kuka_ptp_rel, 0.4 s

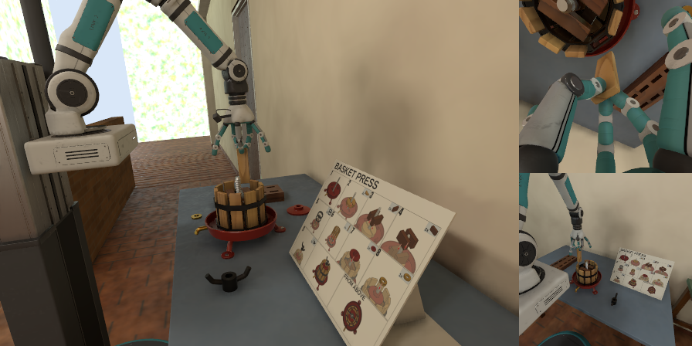R joints -14 21 118 1 40 -60, 509 117 276, 1 1 -100, 28 96 1, 9, tips 0 -12 146, 89 -29 145, 7 11 146, -7 10 146, -89 -29 145. Torso joints 785. Base. Camera 355 -943 470, 19 95 -26, 97 -21 -7

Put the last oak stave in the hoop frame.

PTP_REL {A1 2.50, A2 -2.32, A3 2.92, A4 0.12, A5 -0.28, A6 -1.77}
GRIP(0.0)
